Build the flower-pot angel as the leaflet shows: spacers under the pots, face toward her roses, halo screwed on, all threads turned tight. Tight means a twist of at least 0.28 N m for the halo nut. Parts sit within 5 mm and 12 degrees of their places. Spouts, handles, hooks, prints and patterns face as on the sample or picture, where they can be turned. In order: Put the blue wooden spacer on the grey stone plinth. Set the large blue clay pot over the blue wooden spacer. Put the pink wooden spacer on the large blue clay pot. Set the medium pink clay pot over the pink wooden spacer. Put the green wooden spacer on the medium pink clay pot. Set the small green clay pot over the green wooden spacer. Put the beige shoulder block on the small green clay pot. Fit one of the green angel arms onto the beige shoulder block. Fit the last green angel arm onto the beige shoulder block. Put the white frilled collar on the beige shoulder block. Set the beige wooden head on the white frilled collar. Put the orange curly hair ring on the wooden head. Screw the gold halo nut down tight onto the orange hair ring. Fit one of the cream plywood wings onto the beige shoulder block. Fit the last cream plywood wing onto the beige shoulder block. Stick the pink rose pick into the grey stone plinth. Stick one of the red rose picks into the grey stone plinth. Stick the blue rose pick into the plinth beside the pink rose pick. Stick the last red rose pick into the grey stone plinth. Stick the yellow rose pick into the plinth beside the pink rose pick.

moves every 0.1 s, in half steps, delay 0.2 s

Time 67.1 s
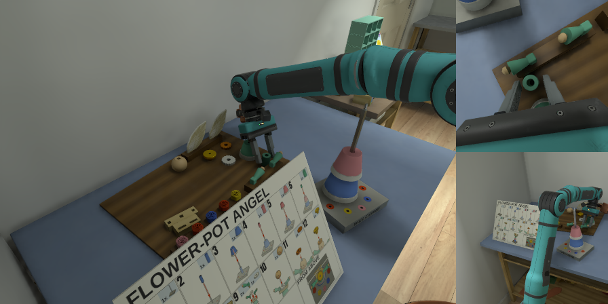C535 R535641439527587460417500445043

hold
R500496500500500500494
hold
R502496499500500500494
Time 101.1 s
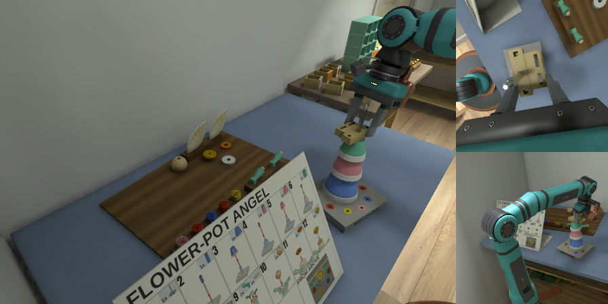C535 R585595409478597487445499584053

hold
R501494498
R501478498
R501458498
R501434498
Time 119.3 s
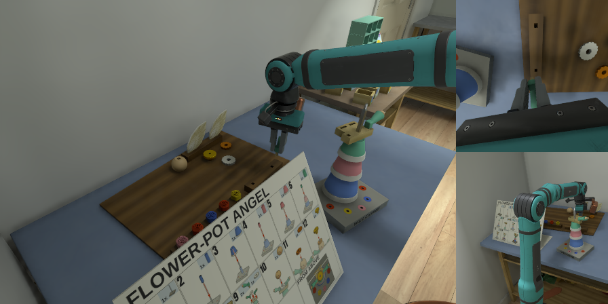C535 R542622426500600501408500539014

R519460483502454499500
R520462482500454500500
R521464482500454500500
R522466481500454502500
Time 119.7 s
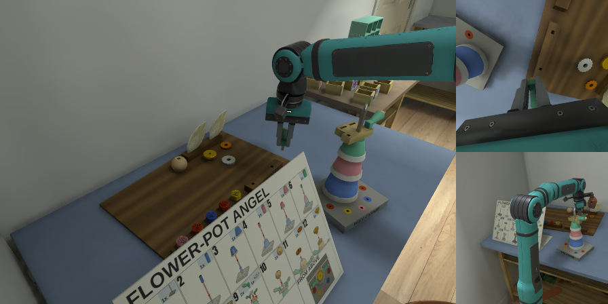C535 R545614423500600501400500508014

R521466479500454502500
R523466479500456502500
R520466480500456500500
R522466479502454500500
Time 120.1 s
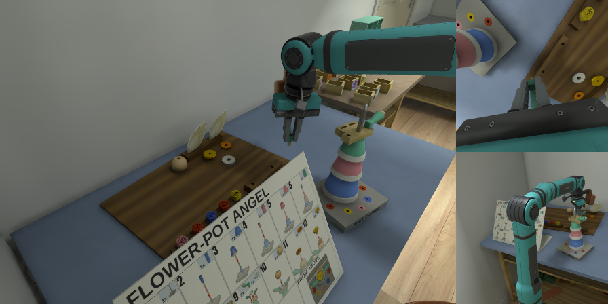C535 R548609420499600501401499484014

R521466480502454500500
R521466479502454501500
R521466480500454500500
R521466479500454500500
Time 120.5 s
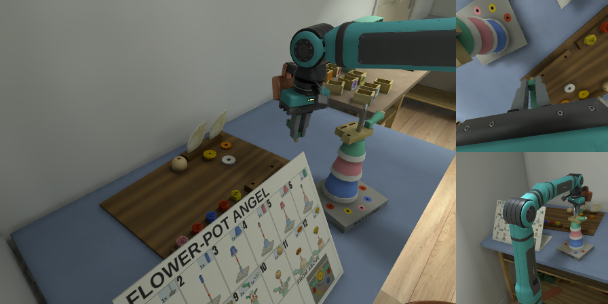C535 R552604417498600502410499457014

R521466480499454502500
R521466480501454503500
R523466480502454501500
R523468480501454501500
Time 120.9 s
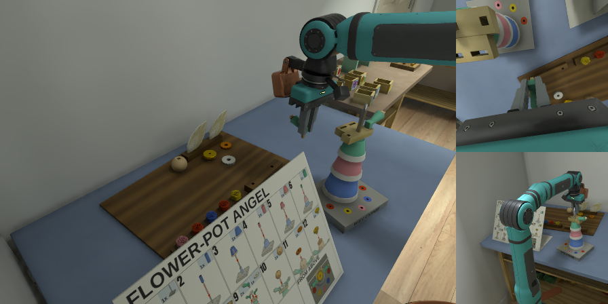C535 R556597413497600501428499431014

R522466479500456500500
R520466480500456500500
R520466480500454500500
R520470480501454502500
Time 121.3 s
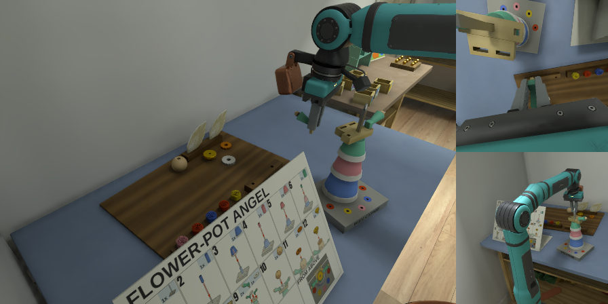C535 R559592410496600501447499416014

R523470479501454502500
R523472479501454502500
R525476480500454500500
R524480483500454500500
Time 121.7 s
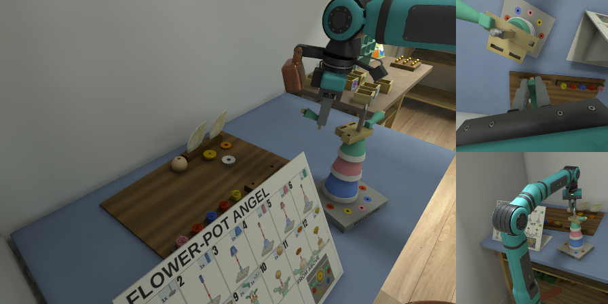C535 R563587406495600500476499403014

R525484483500454500500
R526486482500454500500
R527490482500456500500
R526494484500456502500
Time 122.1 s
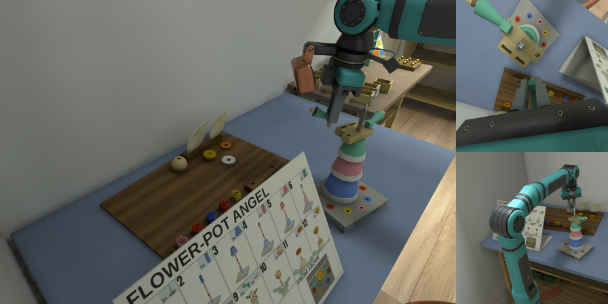C535 R567585404495600499504499400014

R527496484500454502500
R528500486500454502500
R528502486500454500500
R527504487500458500500
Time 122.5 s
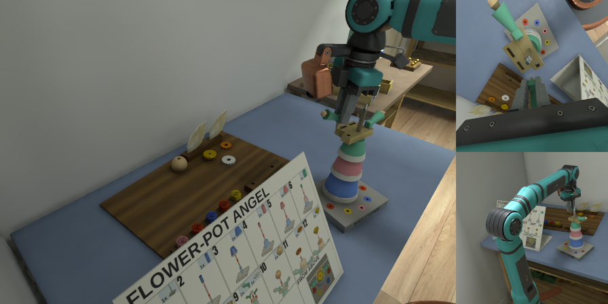C535 R572584401495600498532500405014

R524502488500462500500
R520500489500472500500
R514500491500480500500
R507500495500488500500
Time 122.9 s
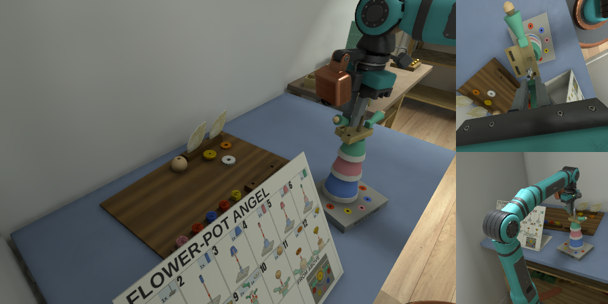C535 R575585399495600497550500413014

hold
hold
hold
R503500499500502500490
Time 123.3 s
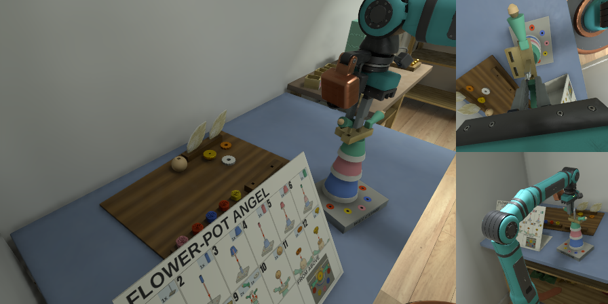C535 R576585399495600497555500416014

R503504499500504500500
R503510499500506500500
R503512499
R501514498
R501512498
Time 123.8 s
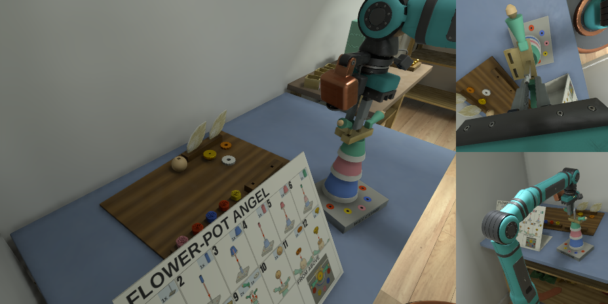C535 R576587399495600496552499415014

R501508498
hold
hold
hold
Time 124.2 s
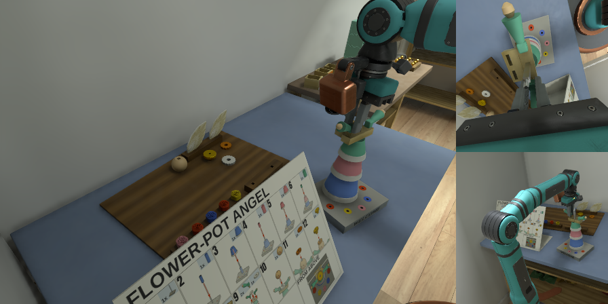C535 R576589399495600497552500415014

R501504498504500498500
R501506498505500496500
R501508498504500493500
R503508499504500493500
R501510498504500493500
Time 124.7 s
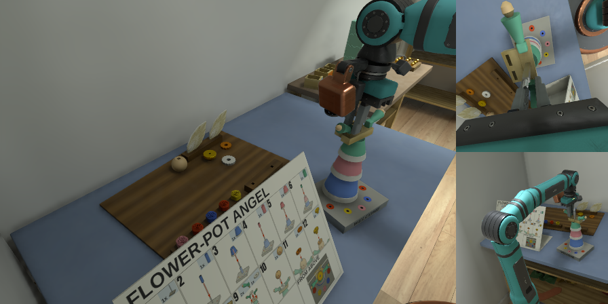C535 R576589399497600499552500415014

R501512498503500495500
R501516498502500497500
R503522499
R503526499501500498500
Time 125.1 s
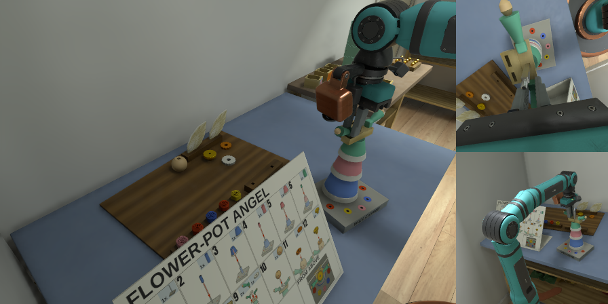C535 R576591399500600500552500415014

R503532499
R503534499
hold
hold
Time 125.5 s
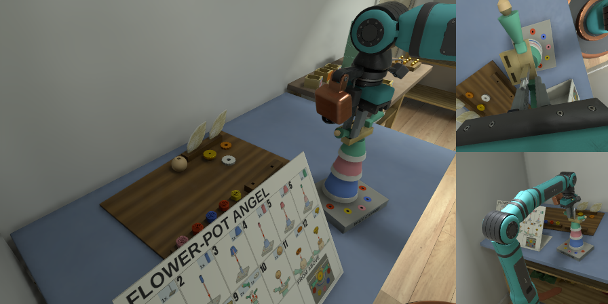C535 R576592399501600502553501415014

R502524501496500502500
R502516501494500506500
R502508501493500507500
R502500501495500509500
R503492499496500507500
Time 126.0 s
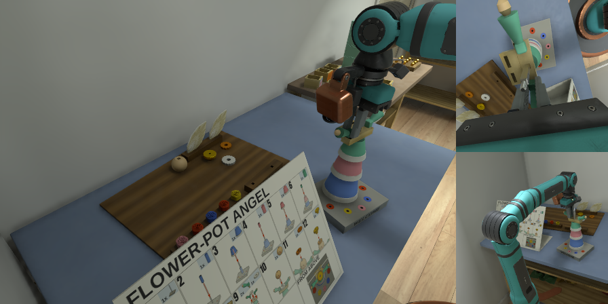C535 R576591399498600499552500415014

R503486499
hold
hold
hold
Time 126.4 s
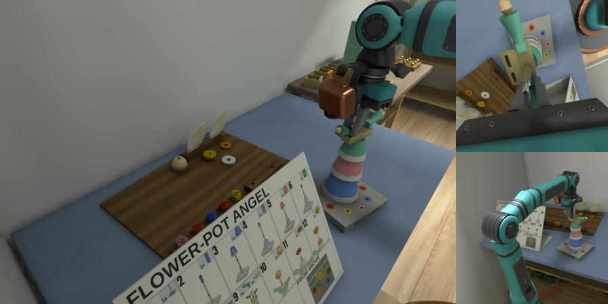C535 R576590399495600497552500415014

hold
R503500499
R503504499
R501506498
R501502498500500500510
R501500498500500500509
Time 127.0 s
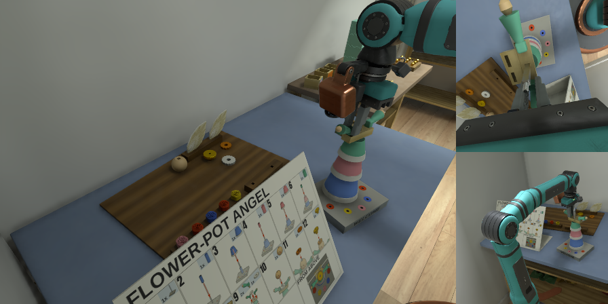C535 R576591399495600497552500415014

hold
hold
R501494498
R501478498
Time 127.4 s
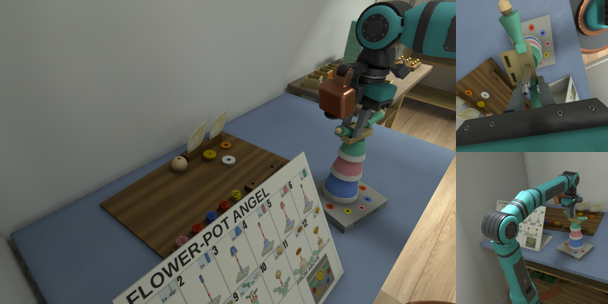C535 R576591399495600497552500415023

R501458498
R500434500
R495426504
R470442519
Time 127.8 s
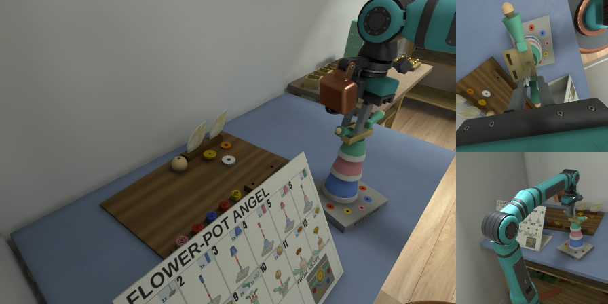C535 R576585399495600497552500415023

R438470537500500500535
R411504553501500498500
R397526561
R397546561501498498500
